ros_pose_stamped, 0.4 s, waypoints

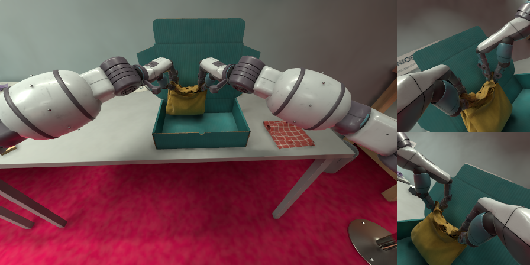R 877 -77 197, 53 24 -81, 74 33 58, 0, tips 21 42 155, 29 61 154, 6 63 155. L 881 47 200, 52 -28 -81, -71 39 -59, 1, tips 22 -48 152, 30 -69 154, 6 -69 154. Base. Head -5 42. Camera 248 -7 490, 74 -7 -67, -9 -100 0
right_pose: {position: {x: 0.8770, y: -0.0774, z: 0.1970}, orientation: {x: 0.520, y: 0.797, z: 0.258, w: 0.167}}
right_gripper: {position: 0.0000}
right_thumb: {thumb_x: 0.0206, thumb_y: 0.0421, thumb_z: 0.1551}
right_index: {index_x: 0.0285, index_y: 0.0613, index_z: 0.1542}
right_middle: {middle_x: 0.0059, middle_y: 0.0630, middle_z: 0.1547}
left_pose: {position: {x: 0.8815, y: 0.0468, z: 0.2005}, orientation: {x: -0.482, y: 0.820, z: -0.266, w: 0.159}}
left_gripper: {position: 0.0006}
left_thumb: {thumb_x: 0.0220, thumb_y: -0.0478, thumb_z: 0.1521}
left_index: {index_x: 0.0298, index_y: -0.0690, index_z: 0.1540}
left_middle: {middle_x: 0.0058, middle_y: -0.0686, middle_z: 0.1540}
base: {forward: 0.0000, left: 0.0000, turn_left: 0.000}
head: {pan: -0.089, tilt: 0.734}

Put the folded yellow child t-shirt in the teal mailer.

right_pose: {position: {x: 0.7904, y: -0.0737, z: 0.0992}, orientation: {x: 0.536, y: 0.819, z: 0.171, w: 0.111}}
right_thumb: {thumb_x: 0.0249, thumb_y: 0.0788, thumb_z: 0.1411}
right_index: {index_x: 0.0290, index_y: 0.0435, index_z: 0.1460}
right_middle: {middle_x: 0.0068, middle_y: 0.0525, middle_z: 0.1491}
left_pose: {position: {x: 0.7950, y: 0.0493, z: 0.1022}, orientation: {x: -0.498, y: 0.843, z: -0.176, w: 0.104}}
left_gripper: {position: 0.0000}
left_thumb: {thumb_x: 0.0250, thumb_y: -0.0728, thumb_z: 0.1421}
left_index: {index_x: 0.0290, index_y: -0.0525, index_z: 0.1470}
left_middle: {middle_x: 0.0064, middle_y: -0.0603, middle_z: 0.1502}
head: {pan: -0.090, tilt: 0.732}
